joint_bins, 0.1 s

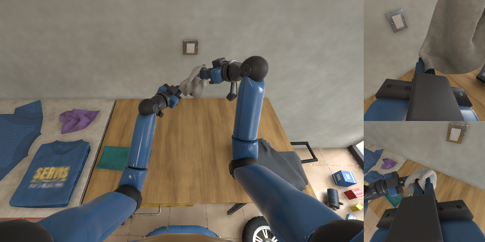R joints -1 35 114 32 -96 -19, 660 -88 1261, 66 54 -53, 64 -77 0, 8. L joints -12 20 102 28 -51 -44, 697 3 1152, 80 -54 -25, -60 -73 -33, 6. Torso joints 737. Base. Head 0 52. Camera 106 0 1656, 62 0 -79, 0 -100 0

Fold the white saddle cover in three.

128 127 127 128 129 127 16 130 131 131 125 117 119 7 128 128 128 128 128 128
